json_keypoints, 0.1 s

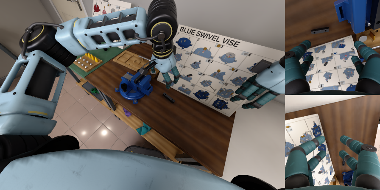R 358 -293 180, 0 0 -100, -81 58 0, 29, tips 19 -23 131, 19 23 131, -19 22 131, -19 -22 131. L 434 -21 162, 25 -18 -95, 72 69 6, 87, tips 18 52 131, 19 -52 131, -19 -52 131, -19 52 131. Base. Camera 123 12 457, 55 11 -83, 19 -98 0
{"right": {"points": [358.3, -293.3, 300.1, 378.5, -307.3, 180.0, 338.4, -278.5, 180.1], "thumb": [18.7, -22.5, 130.9], "index": [18.6, 23.1, 131.0], "middle": [-18.6, 22.4, 131.2], "ring": [-18.6, -22.4, 131.1]}, "left": {"points": [403.3, 0.3, 276.2, 472.1, 15.9, 165.4, 395.4, -58.5, 159.0], "thumb": [18.4, 51.7, 131.4], "index": [18.6, -51.6, 131.3], "middle": [-18.6, -52.0, 131.1], "ring": [-18.6, 51.9, 130.8]}, "base": [0.0, 0.0, 0.000]}

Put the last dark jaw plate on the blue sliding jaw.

{"right": {"points": [358.5, -293.1, 300.0, 378.0, -307.5, 179.9, 338.2, -278.8, 180.0], "thumb": [18.7, -23.2, 130.9], "index": [18.6, 22.8, 130.9], "middle": [-18.6, 21.8, 131.0], "ring": [-18.6, -22.7, 131.1]}, "left": {"points": [403.5, -45.3, 249.2, 471.9, -28.7, 138.2, 405.0, -112.7, 136.4], "thumb": [18.4, 51.9, 131.3], "index": [18.6, -51.9, 131.2], "middle": [-18.6, -51.8, 130.9], "ring": [-18.6, 51.6, 131.0]}, "base": [0.1, 0.1, 0.000]}
